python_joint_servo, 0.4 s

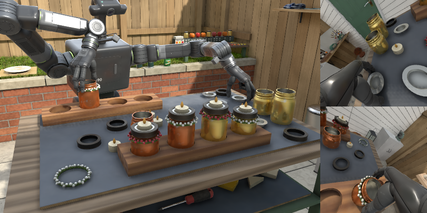R joints 158 38 -110 132 107 -104 135, 364 -194 989, 1 -1 -100, 59 -81 2, 88, tips 15 -7 124, 24 96 125, 6 96 125, -10 41 61, -22 40 55. L joints 111 65 -91 93 66 -72 50, 605 410 888, 1 1 -100, -94 -33 -1, 78, tips 15 0 124, 24 -93 126, 6 -94 125, -10 -40 66, -22 -39 60. Torso joints 152. Base. Camera 1336 -567 1290, -75 55 -36, 59 81 0
right.servo_j([2.757, 0.658, -1.918, 2.311, 1.875, -1.814, 2.361])
right.gripper.move(0.088)
right.move_thumb(0.015, -0.007, 0.124)
right.move_index(0.024, 0.096, 0.125)
right.move_middle(0.006, 0.096, 0.125)
right.move_ring(-0.010, 0.041, 0.061)
right.move_little(-0.022, 0.040, 0.055)
left.servo_j([1.946, 1.137, -1.591, 1.627, 1.149, -1.251, 0.879])
left.gripper.move(0.078)
left.move_thumb(0.015, 0.000, 0.124)
left.move_index(0.024, -0.093, 0.126)
left.move_middle(0.006, -0.094, 0.125)
left.move_ring(-0.010, -0.040, 0.066)
left.move_little(-0.022, -0.039, 0.060)
torso.move(0.152)
base.move(0.000, 0.000, 0.000)

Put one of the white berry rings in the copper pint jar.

right.gripper.move(0.093)
right.move_thumb(0.014, -0.010, 0.124)
right.move_index(0.024, 0.099, 0.125)
right.move_middle(0.006, 0.099, 0.125)
right.move_ring(-0.010, 0.042, 0.060)
right.move_little(-0.021, 0.040, 0.055)
left.gripper.move(0.062)
left.move_thumb(0.015, -0.010, 0.124)
left.move_index(0.024, -0.086, 0.126)
left.move_middle(0.006, -0.085, 0.125)
left.move_little(-0.021, -0.039, 0.060)
